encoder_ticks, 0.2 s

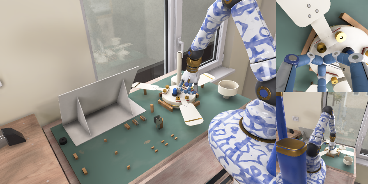R joints 9 31 -1 119 4 23 -12, 488 -68 108, 13 0 -99, 99 -2 13, 4, tips 0 -6 132, 11 6 131, -11 6 131. Torso joints 570. Base. Camera -175 692 733, 72 -47 -52, -58 -81 -8
2152,2404,2041,3397,2091,2307,1913,4,0,-6,132,11,6,131,-11,6,131,570,0,0,2048

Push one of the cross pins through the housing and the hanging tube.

2153,2411,2042,3383,2091,2315,1911,0,0,-5,131,6,4,128,-5,5,129,570,0,0,2048
